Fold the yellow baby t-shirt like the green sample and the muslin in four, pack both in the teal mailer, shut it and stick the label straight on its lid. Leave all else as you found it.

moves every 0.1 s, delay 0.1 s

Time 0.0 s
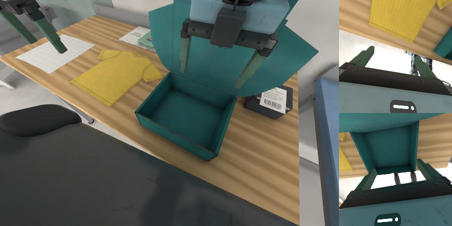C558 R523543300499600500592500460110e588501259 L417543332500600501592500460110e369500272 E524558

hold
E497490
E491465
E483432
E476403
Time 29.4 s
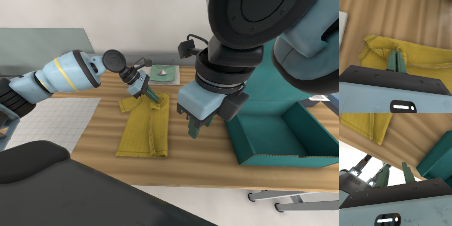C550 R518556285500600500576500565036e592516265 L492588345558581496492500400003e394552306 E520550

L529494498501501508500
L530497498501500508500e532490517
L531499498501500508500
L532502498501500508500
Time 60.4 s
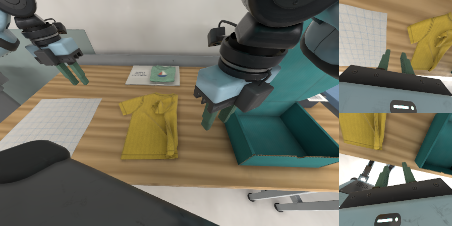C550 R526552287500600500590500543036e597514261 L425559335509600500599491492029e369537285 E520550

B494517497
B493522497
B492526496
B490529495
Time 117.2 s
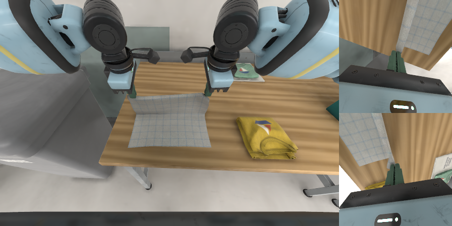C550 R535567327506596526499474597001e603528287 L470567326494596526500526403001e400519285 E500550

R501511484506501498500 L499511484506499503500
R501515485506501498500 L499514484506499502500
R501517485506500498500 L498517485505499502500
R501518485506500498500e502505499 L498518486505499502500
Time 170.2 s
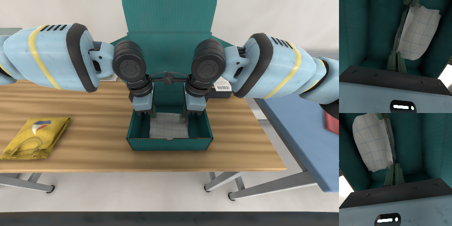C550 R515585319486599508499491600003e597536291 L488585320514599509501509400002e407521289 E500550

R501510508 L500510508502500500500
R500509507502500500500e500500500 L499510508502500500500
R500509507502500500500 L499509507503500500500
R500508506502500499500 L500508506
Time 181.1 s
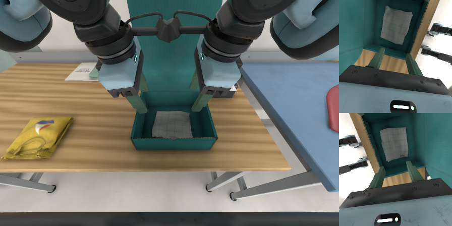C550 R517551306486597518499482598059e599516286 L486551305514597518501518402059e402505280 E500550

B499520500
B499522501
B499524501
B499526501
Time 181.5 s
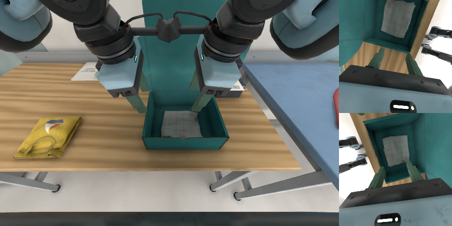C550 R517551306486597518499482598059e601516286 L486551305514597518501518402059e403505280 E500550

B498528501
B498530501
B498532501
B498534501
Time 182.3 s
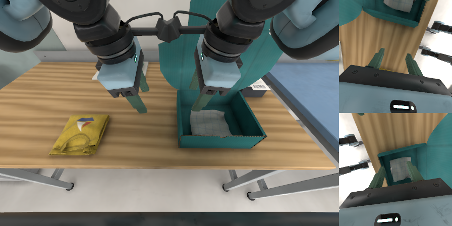C550 R517551306486597518499482598059e600516286 L486551305514597518501518402059e402505280 E500550

B498539501
B497539501
B497540502
B498540502
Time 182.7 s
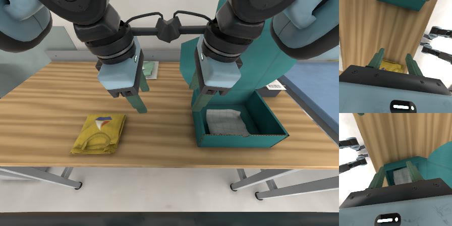C550 R517551306486597518499482598059e600516286 L486551305514597518501518402059e402505280 E500550

B498540502
L500500501 B498539501
B498538501
B498537502
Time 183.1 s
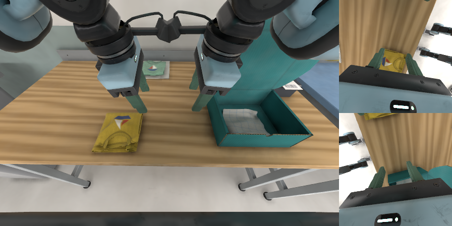C550 R517551306486597518499482598059e600516286 L486551305514597518501518402059e402505280 E500550

B498537502
B498536501
B498534501
B498532501
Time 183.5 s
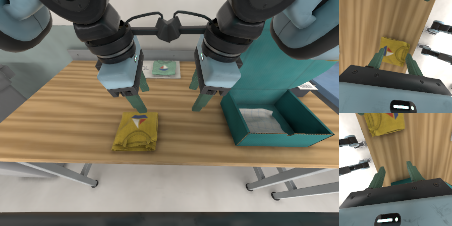C550 R517551306486597518499482598059e600516286 L486551305514597518501518402059e402505280 E500550

B498530501
B498528501
B498526502
B499524501
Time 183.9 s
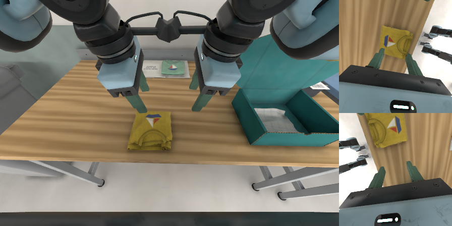C550 R517551306486597518499482598059e600516286 L486551305514597518501518402059e402505280 E500550

B499522501
B499520501
B499517501
B499514500
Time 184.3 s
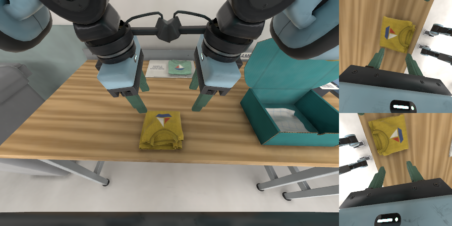C550 R517551306486597518499482598059e600516286 L486551305514597518501518402059e402505280 E500550

B499511500
B499508500
B500505500
hold
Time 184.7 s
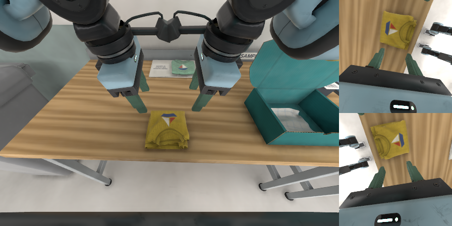C550 R517551306486597518499482598059e600516286 L486551305514597518501518402059e402505280 E500550

hold
hold
hold
hold
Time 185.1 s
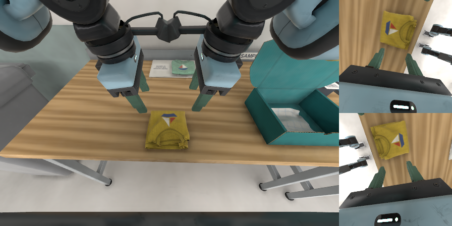C550 R517551306486597518499482598059e600516286 L486551305514597518501518402059e402505280 E500550

hold
hold
R500505498 L500505499
R499512497 L500512497
R498523495500500499500 L500522495500500501500
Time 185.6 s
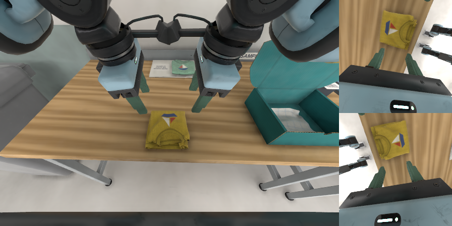C550 R517553305486597518499482598059e600518287 L486553305514597518501518402059e402506280 E500550

R497531492 L501530493500500502500
R496536490500500498500 L501535492
R497537490500500498503 L500537491499500501500e503512506
R497538490e497514504 L500537491499500502500e504510506
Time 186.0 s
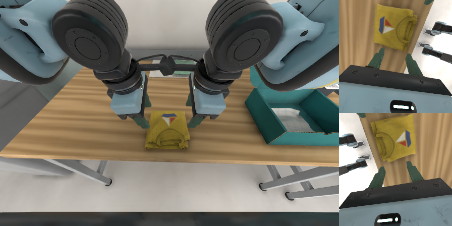C550 R516568301489598518499482598062e599524289 L486568302512598517501517402059e402511283 E500550

R497538489499501499500 L501537491e505512507
R497536490 L501536491500500502500
R496533491500500499500 L500533492
R497525493 L500525494
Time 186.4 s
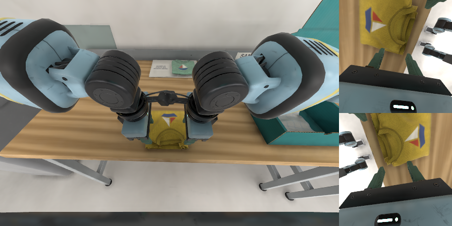C550 R514584297490598517500483598062e597531290 L486583298509598517500517402059e404517286 E500550

R499516495500500499500 L500515496
R500508498 L500507498500500501500
hold
R500500500
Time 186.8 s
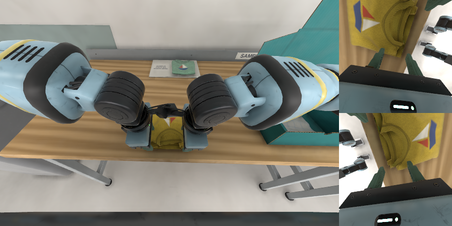C550 R514588296491598517500483598062e596534291 L487588298508598517500517402059e405519287 E500550

hold
R500500500500500500497 L500500500500500500497
R501504501 L500504500
R502509501 L500509501
R502511502 L500511502
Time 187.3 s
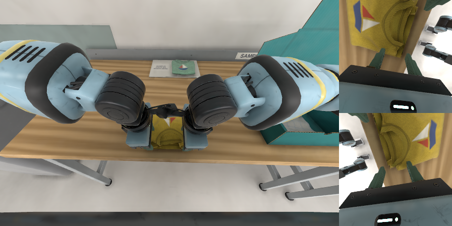C550 R514589296491598517500483598059e596534291 L487588298508598517500517402056e405519287 E500550

R501509502 L500510502
R501506501 L500506501
hold
hold
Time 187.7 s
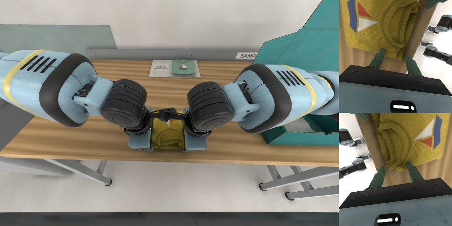C550 R515593297491598517500483598059e597536291 L487592298508598517500517402056e406522288 E500550

hold
R500503500 L500503500
R500506500 L500506500
R500507500 L500507500
R500505500 L500505500e500499500
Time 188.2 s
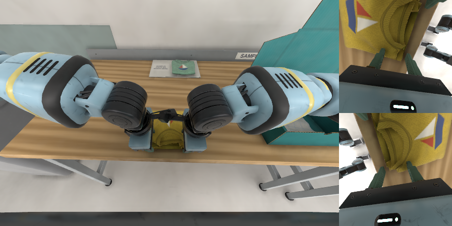C550 R515594297491598517500483598059e597537291 L487593298508598517500517402056e406522288 E500550

Re499499500 L500503500
hold
hold
hold
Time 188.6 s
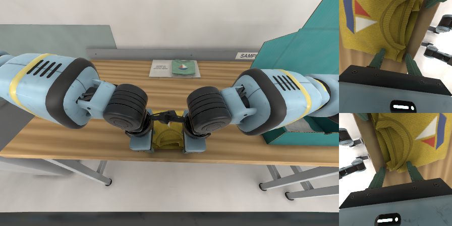C550 R515596297491598517500483598059e597538291 L487595298508598517500517402056e406522289 E500550

hold
R500501500 L500500500
R500502500 L500501500
L500502500
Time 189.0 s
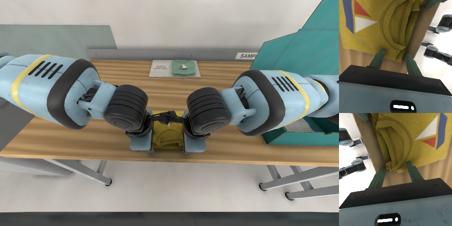C550 R515596297491598517500483598059e597538291 L487595298508598517500517402056e406522288 E500550

hold
hold
L500500500500500500497
hold
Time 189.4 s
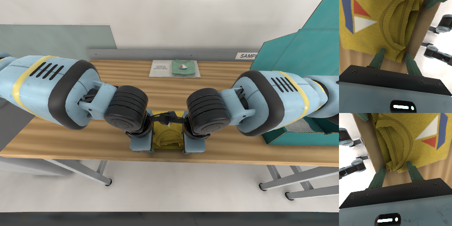C550 R515596297491598517500483598059e597538291 L487596298508598517500517402056e406522289 E500550

hold
R500501500 L500501500
R500502500
L500501500
hold
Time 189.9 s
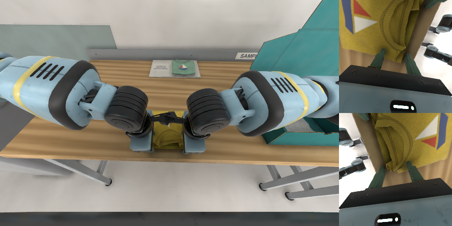C550 R515597297491598517500483598059e597538291 L487596298508598517500518402053e406522289 E500550

hold
hold
R500501500 L500502500
R500502500
hold
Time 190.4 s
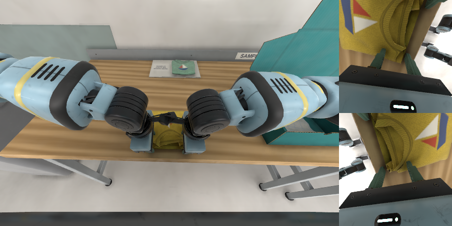C550 R515597297491598517500483598059e597538291 L487596298508598518500518402053e406523289 E500550

R500502500 L500501500
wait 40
L500502500
L500503500
hold
hold
hold
hold
hold
hold
hold
hold
hold
hold
hold
hold
hold
hold
hold
R500502502500500500493 L500503501500500500496
R500503503500500500487 L500503502500500500491
R500503504 L500503504
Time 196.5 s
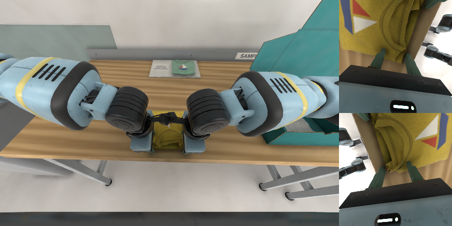C550 R515597297491598517499483599051e597539291 L487597299508598517500517401044e407523289 E500550

R500502504500500500493 L500503504500499500495
R500502505 L500503505
R500502505500500500494 L500503504500500500494
R500502505 L499503504
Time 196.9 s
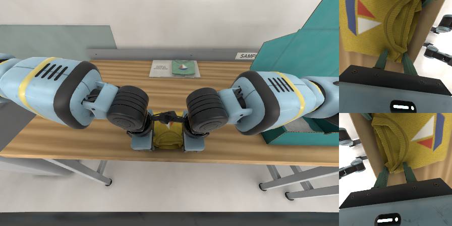C550 R515597299491598517499483599034e597539291 L487597300508598517501517401034e407523289 E500550

R500502504500500500495 L499503503500500500495
R500502504 L500503504
R500502503 L500504503
hold
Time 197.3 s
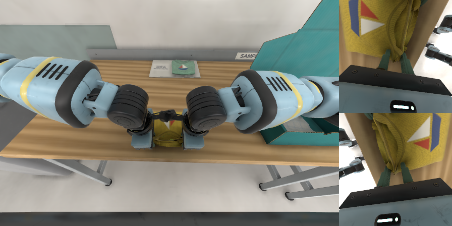C550 R515597300491598517499483598029e597539291 L487597301508598518501518402028e407523289 E500550

hold
hold
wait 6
R501503502500500500495 L499504502500500500495
R501503503500500500490 L499504504500500500490
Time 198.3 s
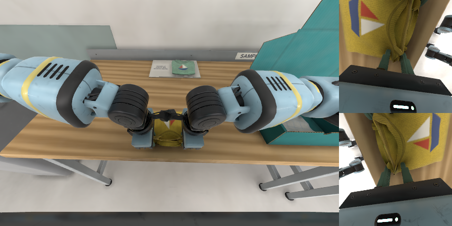C550 R515597301491598518499482598025e597539291 L487597302508598518500518402024e406523289 E500550

R501503503 L499504503499500500500
R501504503499500499493 L499505502499500500494
R501504503 L499505503
R500504503499500500492 L499506503499500500494
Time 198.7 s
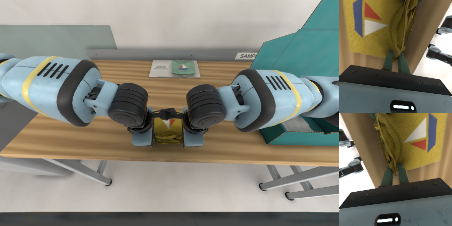C550 R515597302491598518499482598016e597539291 L487597303509598518500519402015e406524289 E500550

R501505503 L499506504
R501506502499500499495 L499506503499500501494
R501506502499500499495 L499506503499500501494
R501507502499500499495
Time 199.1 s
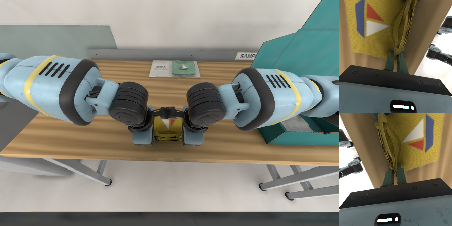C550 R515597303491598518499482598009e597539291 L487596304509598518500518402009e406524289 E500550

hold
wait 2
R501504502 L499503502
R501500502 L499499503
R501493504501501500500 L499492505500500500500
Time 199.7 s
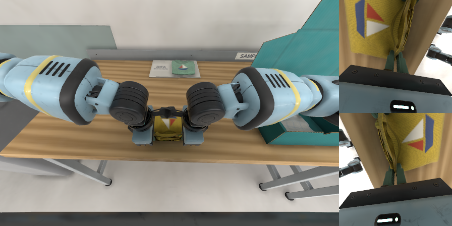C550 R515596303491598518499482598008e597539291 L487596304509598518500518402008e406523289 E500550

R500485505 L500485505502500500500
R500479505502500500500 L500480506
R500478506502500500500 L500479506502500500500
R500479508502500499500e498485500 L500479508502500500500
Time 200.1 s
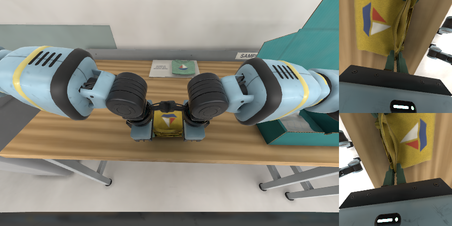C550 R515590305491598520499480598008e597535291 L487589306509598520500520402008e405520288 E500550

R500479509502500499500e499484499 L500480509502500500500e499488496
R500480510503500500500 L500480511502500500500
R500482510 L500481511503500500500
R501488508 L500488508
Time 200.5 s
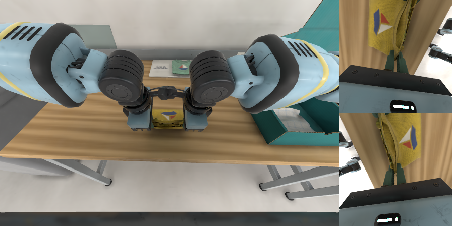C550 R515580309491597523499477597008e597529290 L487580310509597523500523403008e405515286 E500550

R500492505501500500500 L500492505
R500496503 L500496503
hold
hold
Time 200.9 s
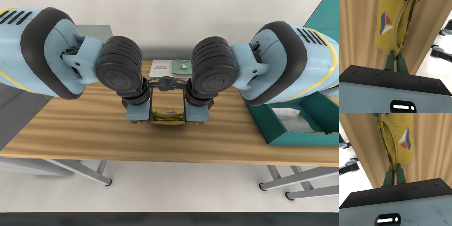C550 R515577311491597524500476597008e597528290 L486577312509597524500524403008e405514286 E500550

hold
R500498502 L500498501501500500500
R500494504501500500500 L500495504
R500489507 L500489508501500500500
R500483510502500500500 L500483511501500500500
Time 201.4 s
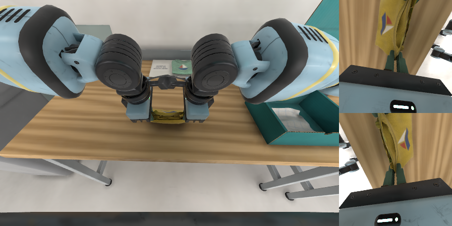C550 R515576312491597524500475597008e597527290 L486575313509597524500525403008e405514285 E500550

R500478513502500500500 L500478513502500500500
R500474514502500500500 L500474514503500500500e502487496
R500472512503500500500 L500472512503500500500e502485495
R500471509503500500500 L500471509503500500500
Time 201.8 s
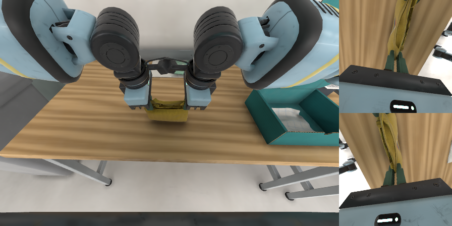C550 R515566317491596527500473596008e596522290 L486565318509596527500527404008e406509284 E500550

R500471505502500499500 L500471505
R500470502502500500500 L500470503502500500500
R500470501503501500500e499482495 L500470502502499500500
R500470501e497481495 L500470501502500500500
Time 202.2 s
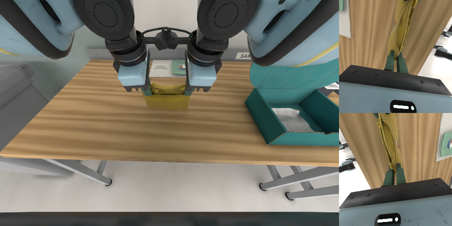C550 R515553319491595530499470595008e594515288 L486553320509595530500530405008e407504282 E500550

R500469501502500500500 L500469501503500500500e503494498
R500470501502500500500 L500470501e503497500
R500474501502500500500 L500474502502500500500e503494498
R500478501 L501478501
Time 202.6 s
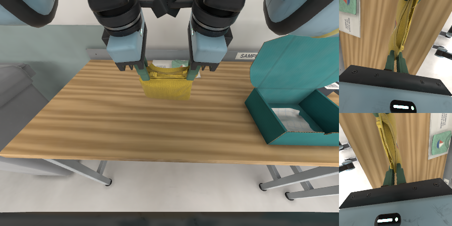C550 R515540319491594533500467594008e593509286 L486540320509594533501533406008e408501281 E500550

R500485500501500500500 L500485500
R500491500 L500491500501500500500
R500496501 L500496501
hold
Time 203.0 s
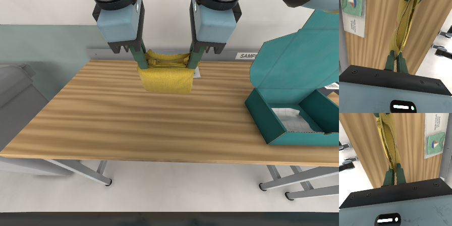C550 R515534319491594534500466594008e592507286 L486534320509594534500534406008e408500280 E500550

hold
hold
hold
hold
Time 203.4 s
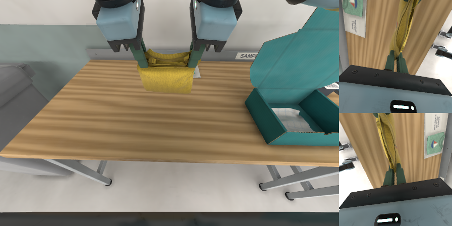C550 R515534319491594534500466594008e592506286 L487534320509594534500534406008e408499280 E500550

hold
hold
hold
B500498500
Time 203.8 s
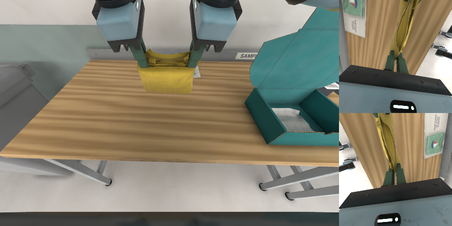C550 R515534319491594534500466594008e592506286 L487534320509594534500534406008e408499280 E500550

B500495500
B501493500
B501490500
B501487500
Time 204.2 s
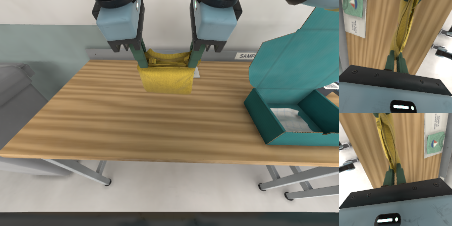C550 R515534319491594534500466594008e593507286 L487534320509594534500534406008e409499280 E500550

B501484499
B501481499
B501479499
B501476500
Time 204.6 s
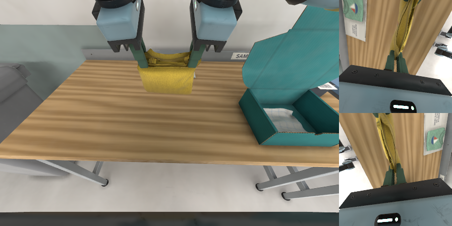C550 R515534319491594534500466594008e593506286 L487534320509594534500534406008e410499280 E500550

B502474500
B502472499
R501500500 B502470499
B502468499
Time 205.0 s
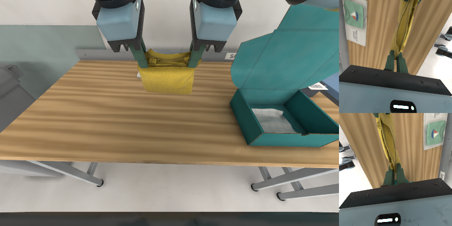C550 R515534319491594534500466594008e594506286 L487534320509594534500534406008e410499280 E500550

B502466499
B502465499
B503464500
B503462499
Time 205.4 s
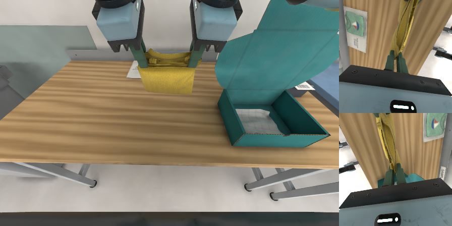C550 R515534319491594534500466594008e594506286 L487534320509594534500534406008e410499280 E500550

B503461499
B502461499
B502461499
B502461499
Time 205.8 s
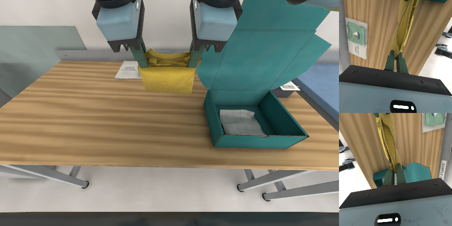C550 R515534319491594534500466594008e594506286 L487534320509594534500534406008e410499280 E500550

B503460499
B503460499
B503461499
B502462499
